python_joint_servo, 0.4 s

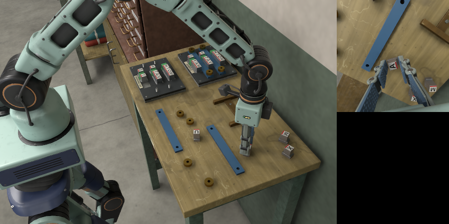R joints 16 46 -5 91 6 44 21, 545 -175 900, 0 1 -100, 70 72 1, 30. Torso joints 408. Base. Camera 182 -706 1622, 19 71 -68, 94 -34 -9
arm.servo_j([0.271, 0.794, -0.088, 1.595, 0.103, 0.761, 0.361])
arm.gripper.move(0.030)
torso.move(0.408)
base.move(0.000, 0.000, 0.000)

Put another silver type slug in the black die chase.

arm.servo_j([0.271, 0.796, -0.087, 1.595, 0.104, 0.758, 0.360])
arm.gripper.move(0.015)
